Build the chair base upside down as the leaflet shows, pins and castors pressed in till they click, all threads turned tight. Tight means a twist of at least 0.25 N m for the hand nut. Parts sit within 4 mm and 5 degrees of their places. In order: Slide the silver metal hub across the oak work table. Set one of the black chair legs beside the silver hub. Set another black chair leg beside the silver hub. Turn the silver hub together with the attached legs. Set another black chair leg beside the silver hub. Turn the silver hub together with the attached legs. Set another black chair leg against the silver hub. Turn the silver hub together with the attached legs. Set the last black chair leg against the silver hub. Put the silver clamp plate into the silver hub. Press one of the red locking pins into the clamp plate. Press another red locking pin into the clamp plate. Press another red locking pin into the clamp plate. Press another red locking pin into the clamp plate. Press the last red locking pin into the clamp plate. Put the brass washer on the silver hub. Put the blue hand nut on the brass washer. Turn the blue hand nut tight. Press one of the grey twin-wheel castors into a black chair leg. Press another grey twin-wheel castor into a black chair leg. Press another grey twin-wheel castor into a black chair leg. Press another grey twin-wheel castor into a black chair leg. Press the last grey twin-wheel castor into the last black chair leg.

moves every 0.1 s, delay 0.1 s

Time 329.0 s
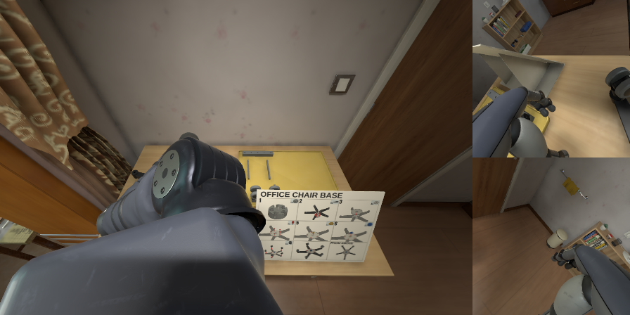C548 R621559191500600500595500531096t515488623i521606624m504606625r487607622l472604602e549505119 L478657350497600499423498564062t515492624i524415625m506415625r490460566l478461560e427608297 E572548

L563498509500526499500e521494564
L563498509500525499500e528491567
L563498507500525499500e539494562
L563499506499525499500
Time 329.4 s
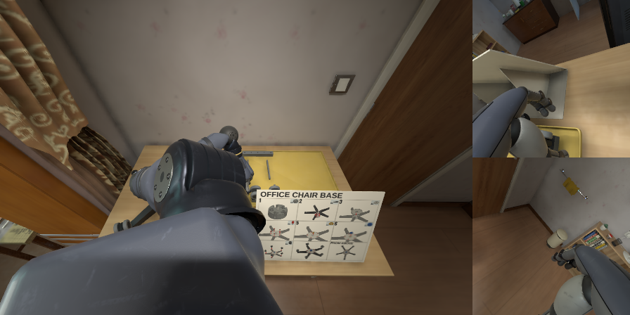C548 R621559191500600500595500531096t515488623i521606624m504606625r487607622l472604602e549505119 L505656353498600500453499588062t515492624i524415625m506415625r490460566l478461560e436606324 E572548

L564499506499524498500e556496549
L562499506500522498500e558491544
L557501506500519499500e559494533
L551505505500517499500e558495523
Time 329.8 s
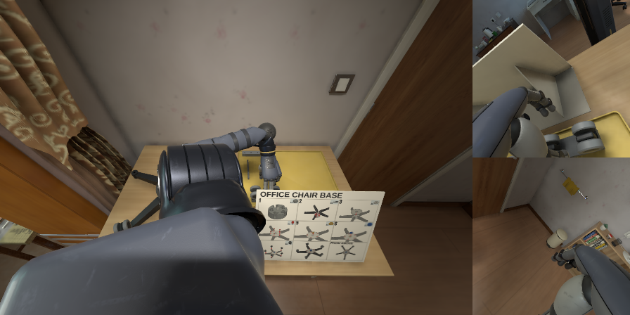C548 R621559191500600500595500531096t515488623i521606624m504606625r487607622l472604602e549505119 L534657356499600500489500599062t515492624i524415625m506415625r490460566l478461560e466604349 E572548

L538511503500512499500e545499511
L523515502500507499500
L510512500
L503504500500501499500
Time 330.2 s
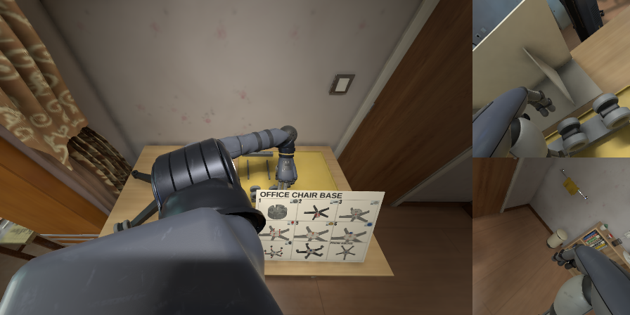C548 R621559191500600500595500531096t515488623i521606624m504606625r487607622l472604602e548505119 L546662357499600500501500600062t515492624i524415625m506415625r490460566l478461560e479604352 E572548

hold
hold
L499516500
L499531500
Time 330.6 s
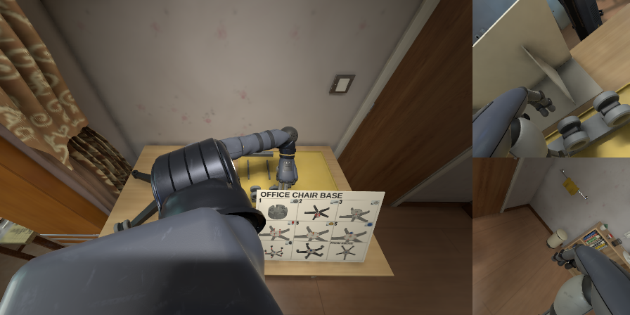C548 R621559191500600500595500531096t515488623i521606624m504606625r487607622l472604602e549505119 L546662357500600500502500600062t515492624i524415625m506415625r490460566l478461560e480605351 E572548

L499533500
L500524500
L500513500501500499500
hold
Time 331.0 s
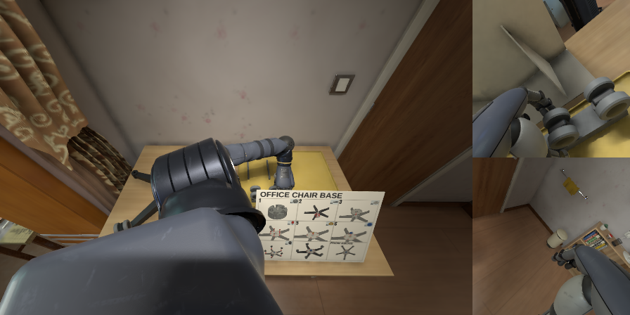C548 R621559191500600500595500531096t515488623i521606624m504606625r487607622l472604602e549505119 L546675357500600500502500600062t515492624i524415625m506415625r490460566l478461560e483608348 E572548

hold
L500500500
Lt500496500i500504500m500504500
Lt500488500i500512500m500512500
Lt500488500m500512500
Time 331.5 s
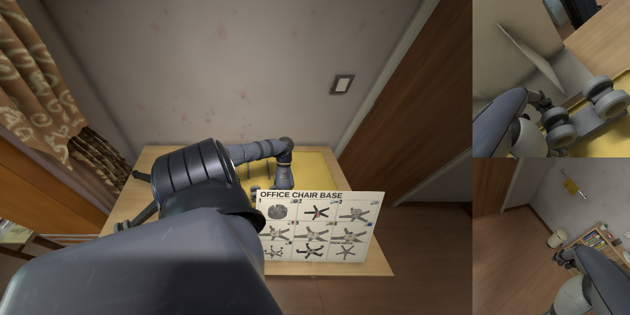C548 R621559191500600500595500531096t515488623i521606624m504606625r487607622l472604602e549505119 L546675357500600500502500600060t515491624i524416625m506416625r490460566l478461560e483608348 E572548

Lt500489500i500512500m500512500
Lt500501500i500501500m500501500
Lt501485497i499507498m500507497r500500499l501499499
Lt503468491i498514496m500513494r500500497l501500497
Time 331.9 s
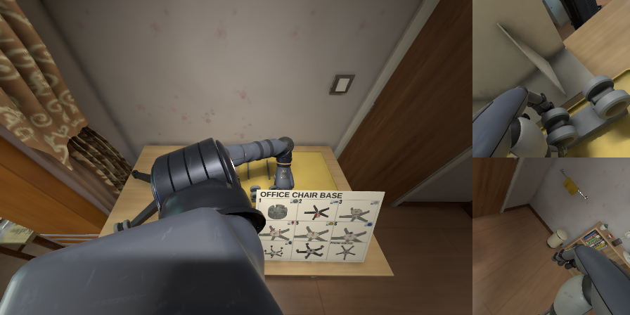C548 R621559191500600500595500531096t515488623i521606624m504606625r487607622l472604602e549505119 L546675357500600500502500600043t515484625i524426626m506426626r490460566l478461560e483608348 E572548

Lt504458485i498520495m499519493
L500497500i498520495m499519493r500500497l501500497
L500484500t504459485i498523494m499522493r500500497l501500497
L497472503500497500500
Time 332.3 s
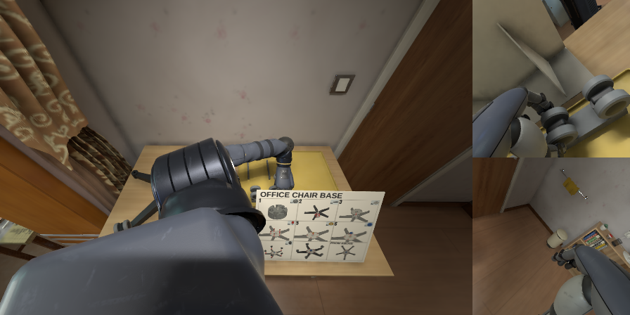C548 R621559191500600500595500531096t515488623i521606624m504606625r487607622l472604602e549505119 L546675357500600500502500600040t515481624i523426625m506426625r490460563l479461557e483608348 E572548

L487470516500487500500r500500497l500500498
L475476530500476500500r500499497l500500498
L469484538499470501500
L469491539499468501500t504461486i498521495m500520493r500499498l500499498
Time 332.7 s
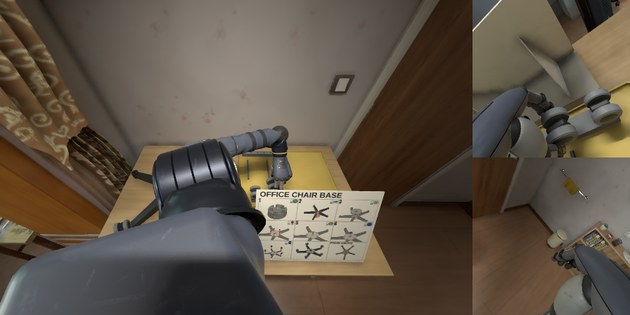C548 R621559191500600500595500531096t515488623i521606624m504606625r487607622l472604602e548505119 L540664364500600501483499599040t515481624i524426625m506426625r490460560l479461554e473603352 E572548

L470495536500468500500
L471496533501468501500t503462487i498520495m499519493r500499498
L471497530500468501500t503463488l500499499
L470498529500468501500t503464488i498519495m499518493r500499499
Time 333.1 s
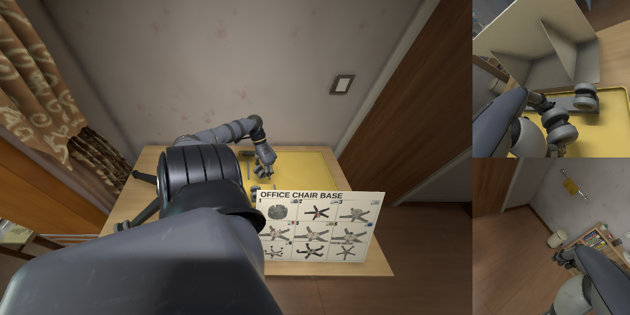C548 R621559191500600500595500531096t515488623i521606624m504606625r487607622l472604602e549505118 L528661379499600500440500580040t515481624i524426626m507426625r490459557l479460552e460599350 E572548

L468499526500468501500t503465489m500518494r499499499l500499499
L467499524501468501500
L467500521501468500500
L467500520501468500500
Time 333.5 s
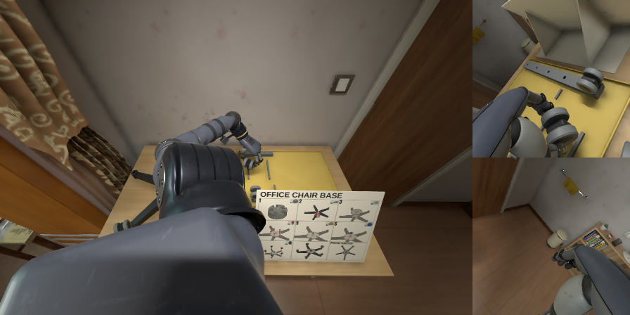C548 R621559191500600500595500531096t515488623i521606624m504606625r487607622l472604602e549505118 L515660391499600499410499543040t515481624i524426626m507426625r490458556l478459551e448599344 E572548

L467500518500468501500t503466489i498518495r500499500
L466500518500468501500
L466501517501468500500
L465502515501468500500t503465489
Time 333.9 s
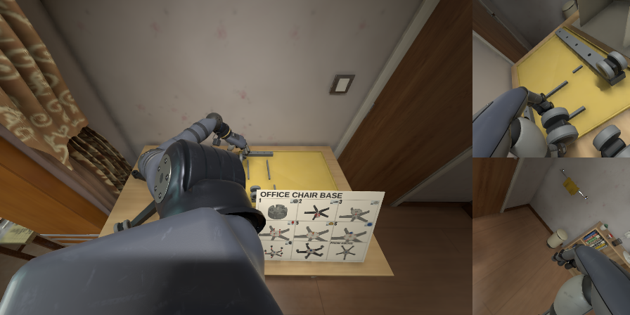C548 R621559191500600500595500531096t515488623i521606624m504606625r487607622l472604602e549505119 L498660400499600498400499490040t515482624i524427625m507426625r490457556l478459551e437601332 E572548

L465501515500468500500t503464488i498519495
L465501515500468500500
L465501515500468500500
L465501515500468500500
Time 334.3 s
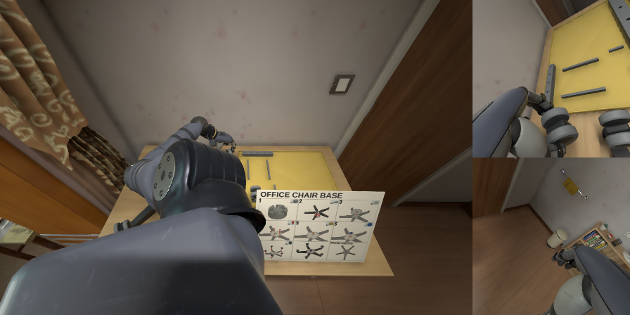C548 R621559191500600500595500531096t515488623i521606624m504606625r487607622l472604602e549505119 L485661406500600498413499450040t515482624i524427625m507426625r490457556l478459551e433602326 E572548

L464501516500468500500
L464501517500468500500
L463500518500468500500
L463500519500468500500
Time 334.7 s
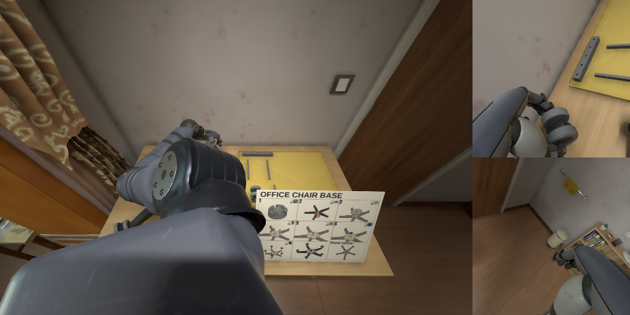C548 R621559191500600500595500531096t515488623i521606624m504606625r487607622l472604602e549505119 L470661413502600498446499416040t515482624i524427625m507426625r490457556l478459551e430603320 E572548

L462500520500468500500
L461500521500468500500
L460500522500467501500
L459501524500467501500
